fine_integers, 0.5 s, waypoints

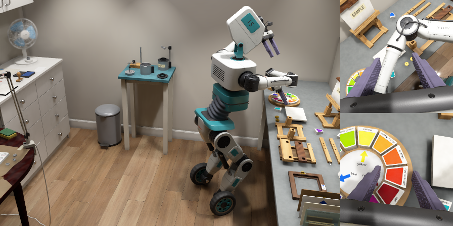R 524 -4 800, 47 -28 -84, -50 -86 0, 70. L 335 -43 1202, 27 -58 -77, -91 -42 0, 70. Base. Camera -1157 -2072 1958, 30 84 -45, 94 -33 1
52391,-358,79988,27761,-7454,8240,6995,33476,-4332,120241,22344,-14265,8144,6989,0,0,0

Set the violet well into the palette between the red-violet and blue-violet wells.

52259,-3636,84463,28404,-5872,8502,6995,33478,-4330,120241,22183,-14385,8189,6989,-6,4,-2
